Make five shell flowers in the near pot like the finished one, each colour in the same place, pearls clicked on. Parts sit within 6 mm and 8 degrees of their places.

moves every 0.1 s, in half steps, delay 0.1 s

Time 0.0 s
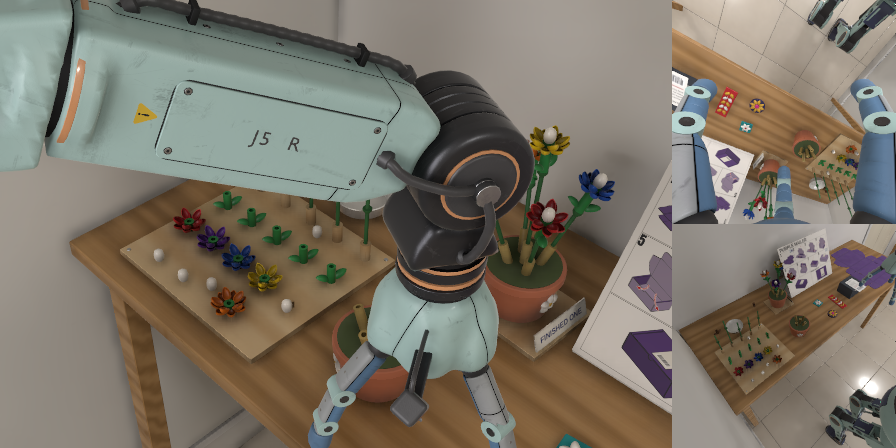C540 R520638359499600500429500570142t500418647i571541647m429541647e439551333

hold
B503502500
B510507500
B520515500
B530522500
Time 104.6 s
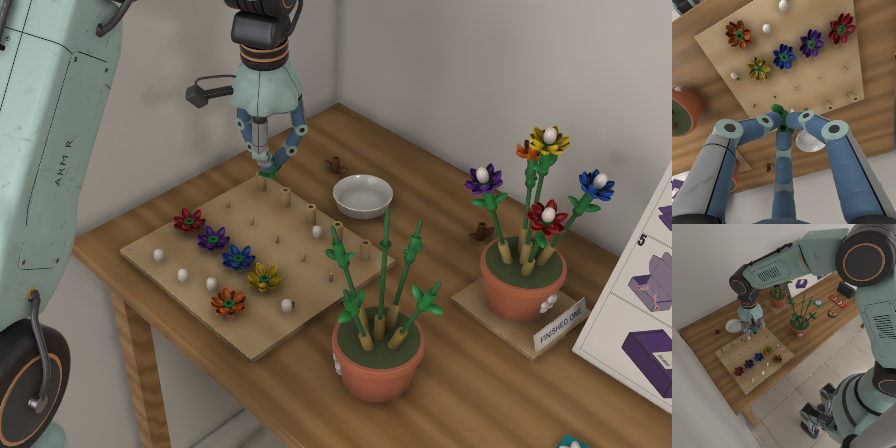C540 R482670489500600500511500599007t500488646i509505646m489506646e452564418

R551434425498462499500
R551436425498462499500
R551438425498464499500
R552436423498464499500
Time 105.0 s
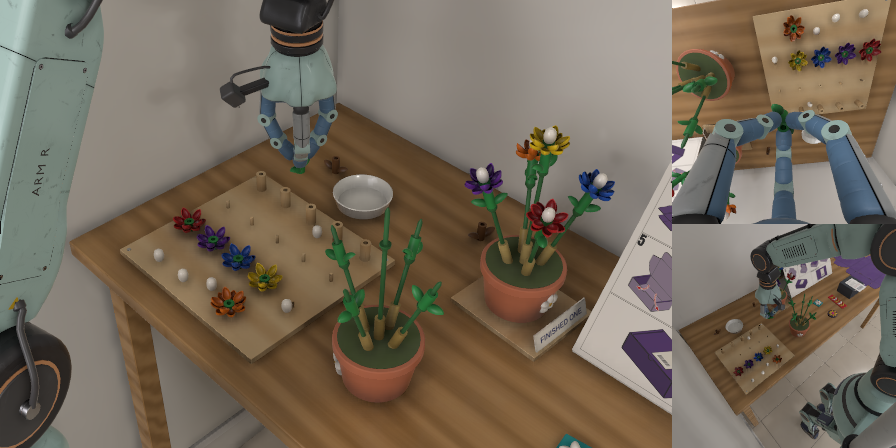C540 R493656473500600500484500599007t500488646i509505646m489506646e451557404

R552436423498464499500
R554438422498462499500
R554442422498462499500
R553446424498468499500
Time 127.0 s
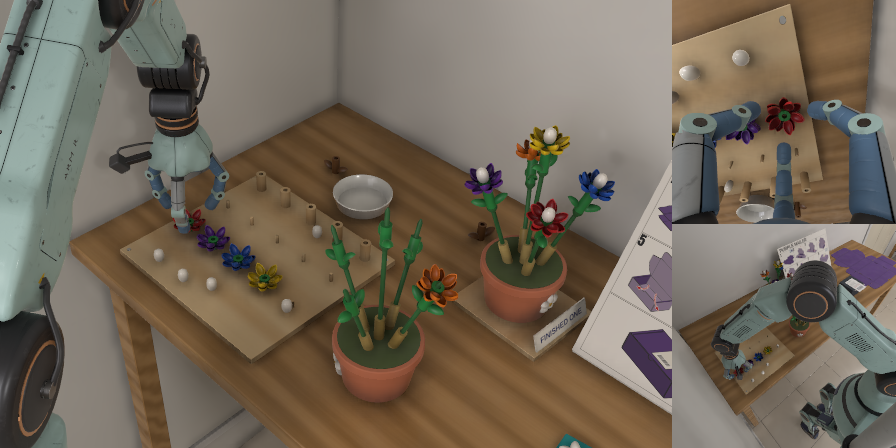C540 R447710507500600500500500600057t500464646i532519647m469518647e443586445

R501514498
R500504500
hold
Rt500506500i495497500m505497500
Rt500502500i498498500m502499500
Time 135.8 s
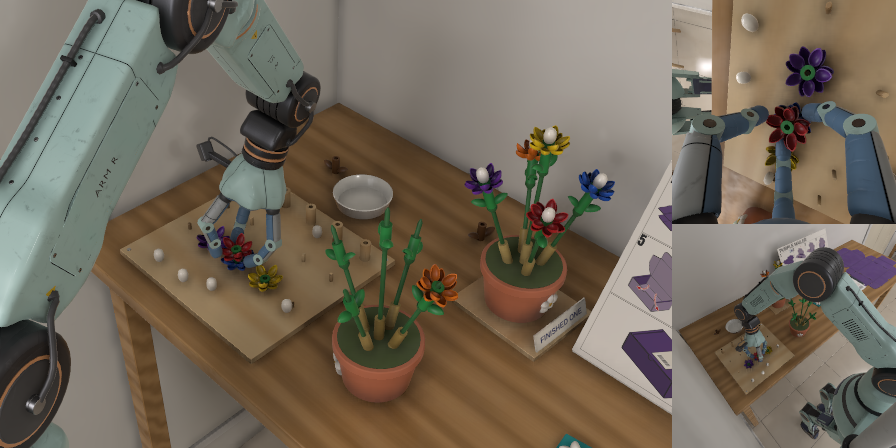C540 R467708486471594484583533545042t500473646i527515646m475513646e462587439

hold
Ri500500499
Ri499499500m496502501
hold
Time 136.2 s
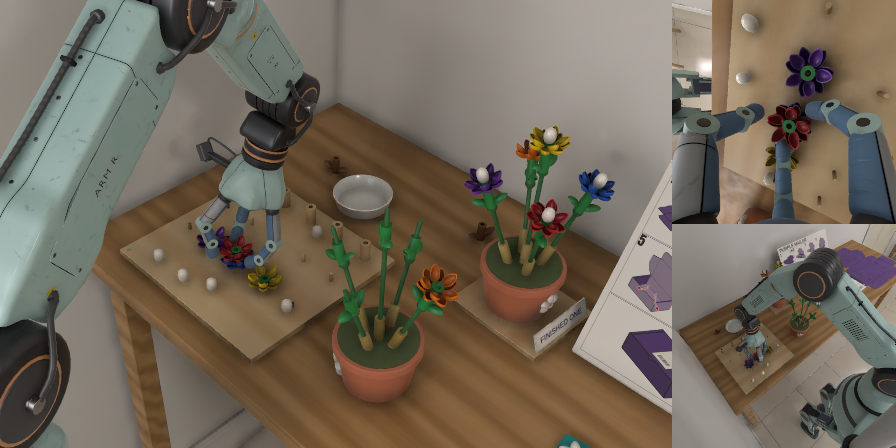C540 R467709486471594484583533545048t500468646i530516646m474514645e462587439

Rm496502501
Rm496503501
Rm495503501
hold
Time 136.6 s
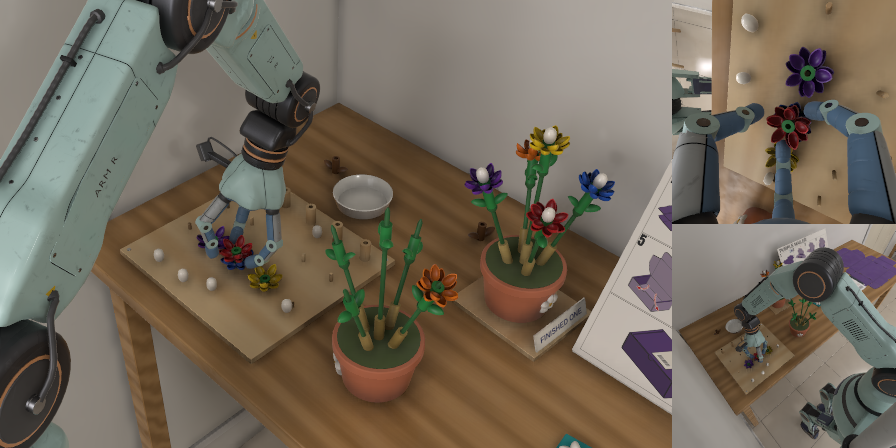C540 R467709486471594484583533545048t500468646i530516646m473515645e462587439

Rt500497500i501501500m493504501
Ri502502501m492505502
Rt500497500m491506502
Ri501502500m491507502
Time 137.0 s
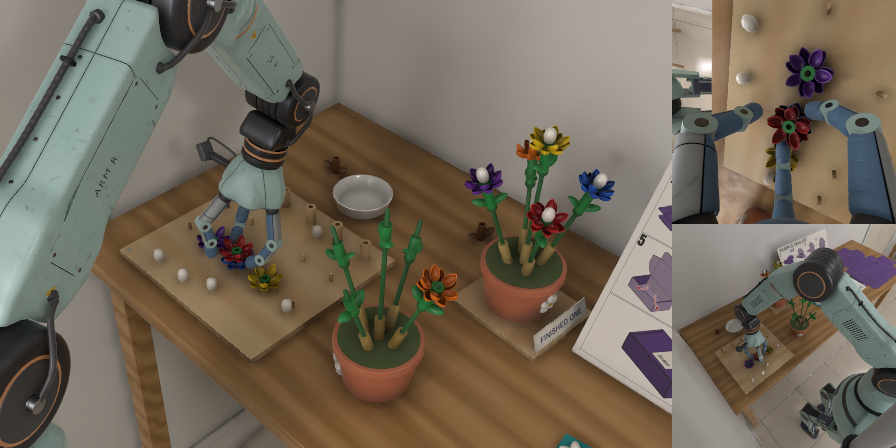C540 R467708486471594484583533545051t500465646i530516646m472515645e462587439

R501502498501498498500t500499501m490507503
R500500500507492490500m490508503
R500500500514484482500m489508502
R501498498516480479500m489508502
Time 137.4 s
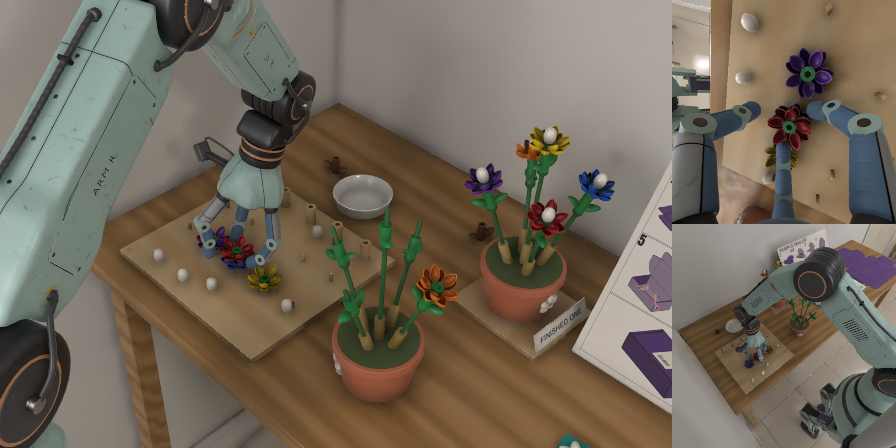C540 R467708487476596486583527549055t500464647i531518646m471517646e459584438

R501498498517478475500
R501498498518478474500m489505502
R498498499517480475500
R500498500512488486500m495500500
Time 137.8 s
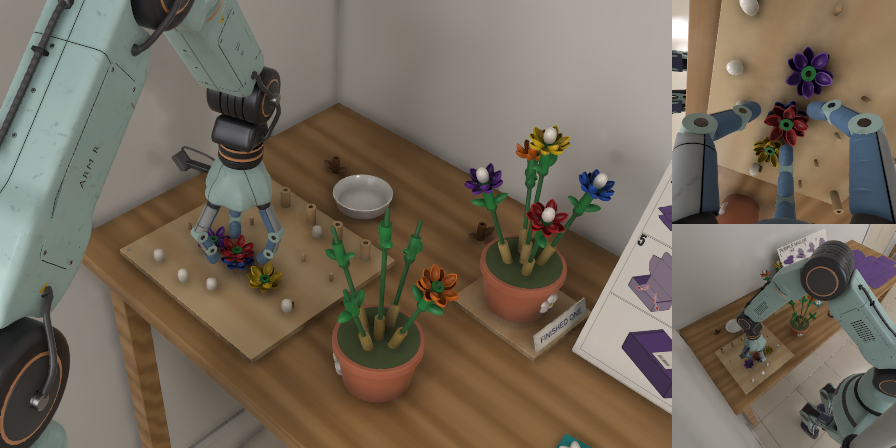C540 R468708487496600497577505564062t500464647i531518646m462524648e454577434

Rm503497499
Rm507495499
R500500500m508495499
Rt500502499i498499500m505497499
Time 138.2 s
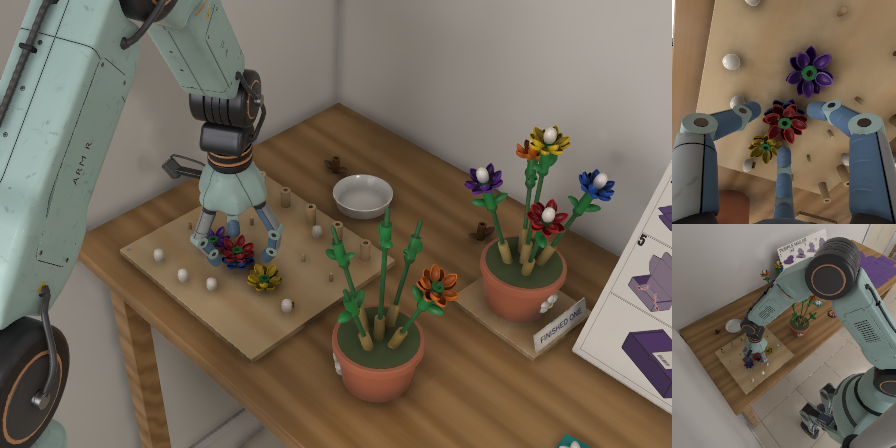C540 R468708487500600500574500567061t500464647i531518646m463521647e453577433

Ri500499500m502499499
R501502503t500505499i495497499m505497499
Rt500501500i499499500m503498500
Rt500502500i496498499m505497499
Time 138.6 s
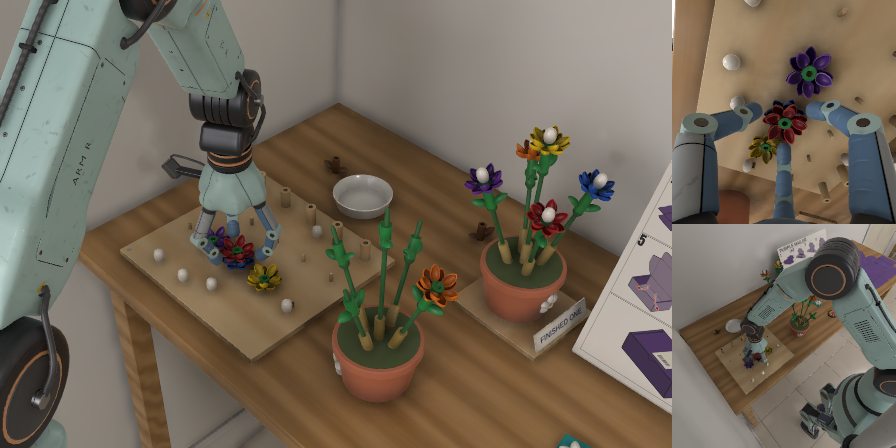C540 R468708487500600500575500567053t500466646i530517646m469518646e453577434

Rt500499501i501501501m500500501
hold
hold
hold
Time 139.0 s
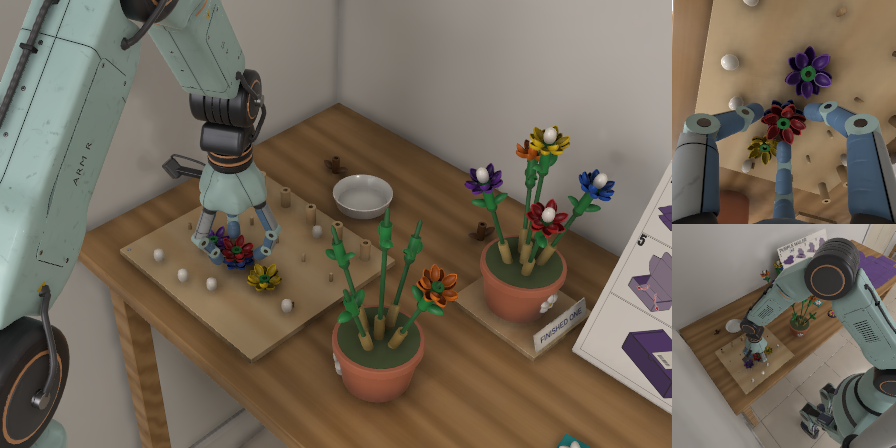C540 R468708487500600500575500567052t500466647i529517647m470517647e454577434

R498502499
Rt500506500i495497500m506497500
hold
Rt500506500m506497500
Rt500503499i497498499m504497498
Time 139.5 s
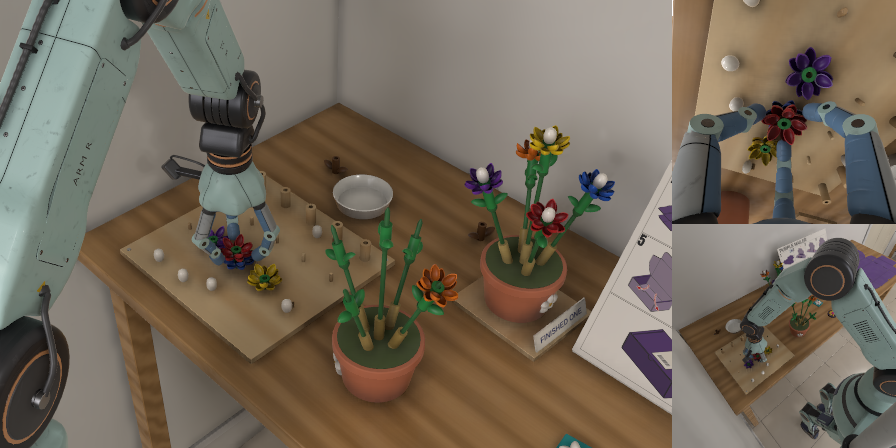C540 R468708487500600500575500567046t500470647i527516647m473516648e453577434

hold
Rm504497498
hold
R500502500m504498499
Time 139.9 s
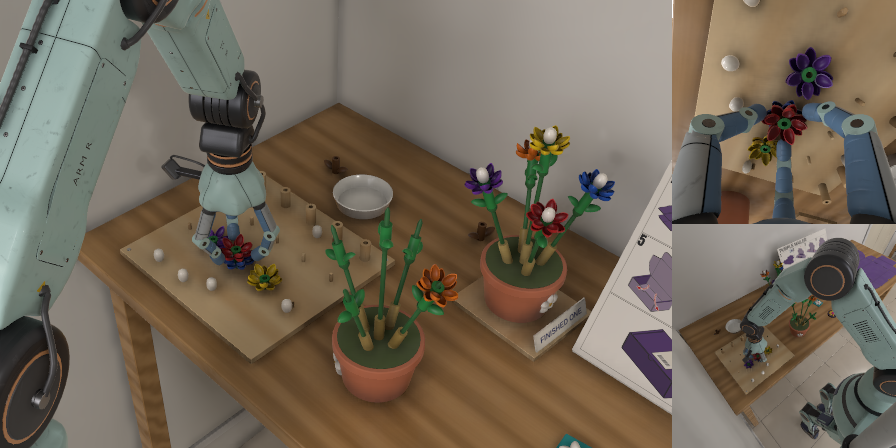C540 R468708487500600500575500567045t500470647i527515647m473515647e453577434

R500504500
hold
Rt500502499i497498499m503498499
hold
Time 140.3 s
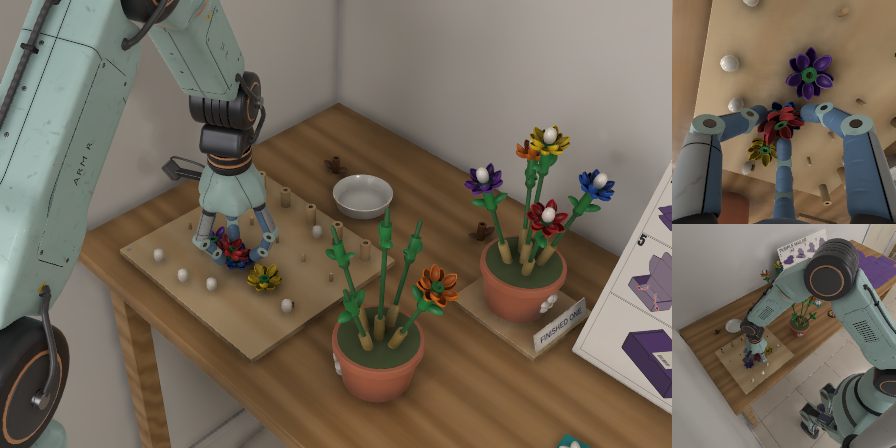C540 R468709487500600500575500567040t500472646i525514646m476514646e454577434

hold
Ri499500500m501499500
Rt500496500i503502500m497501500
Rt500492501i507504501m493504501
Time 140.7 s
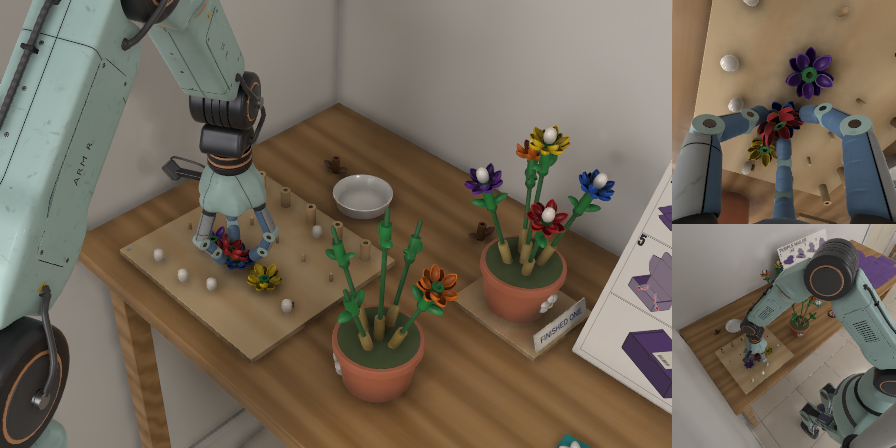C540 R468709487500600500575500567039t500473646i524514646m476514646e454577434

Rt500491501i508505501m492505501
hold
Rm497502500
hold
